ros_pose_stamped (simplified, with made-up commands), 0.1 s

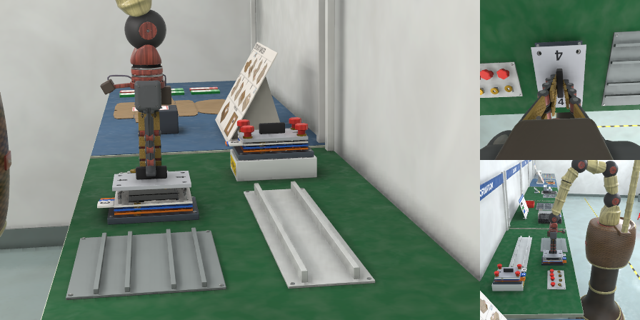R 478 57 903, -1 0 -100, -1 -100 0, 14. Base. Camera 469 -1563 1277, 12 97 -22, 99 -12 -2
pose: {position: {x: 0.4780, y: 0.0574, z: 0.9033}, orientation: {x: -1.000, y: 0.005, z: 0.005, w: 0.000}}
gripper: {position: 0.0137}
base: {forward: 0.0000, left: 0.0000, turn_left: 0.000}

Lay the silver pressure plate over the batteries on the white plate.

pose: {position: {x: 0.4780, y: 0.0573, z: 0.8976}, orientation: {x: -1.000, y: 0.005, z: 0.004, w: 0.000}}
gripper: {position: 0.0073}
base: {forward: 0.0001, left: 0.0000, turn_left: 0.000}
